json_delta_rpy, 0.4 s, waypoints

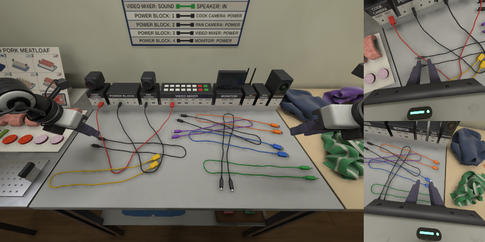R 450 -360 169, 50 0 -87, -1 -100 0, 30. L 498 348 87, 38 -8 -92, -20 -98 0, 22. Base. Head 1 45. Camera 151 2 505, 71 1 -71, 2 -100 0

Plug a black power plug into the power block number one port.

{"right": {"position": {"x": 0.1, "y": 0.1, "z": 0.0}, "rotation": {"roll": 0.1, "pitch": 0.0, "yaw": 0.0}}, "left": {"position": {"x": 7.7, "y": -1.7, "z": -0.1}, "rotation": {"roll": 0.2, "pitch": 0.0, "yaw": 27.2}}, "base": {"forward": 0.2, "left": 0.0, "turn_left": 0.0}}
